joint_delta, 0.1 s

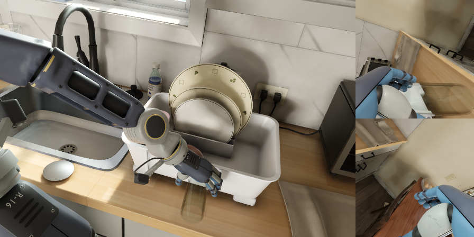R joints -34 -6 8 98 -27 61 50, 542 101 308, 0 0 -100, 100 0 0, 81, tips 13 -10 103, 18 89 104, 3 90 105, -11 90 102. L joints 69 19 32 112 26 10 -73, 622 462 103, 6 34 -94, -100 2 -6, 75, tips 12 5 104, 18 -83 105, 3 -83 106, -10 -83 102. Torso joints 487. Camera 664 -17 598, -18 82 -54, 96 28 10

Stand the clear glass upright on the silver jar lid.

L394473405534450423530501t500501500i500500500m500500500r500500500
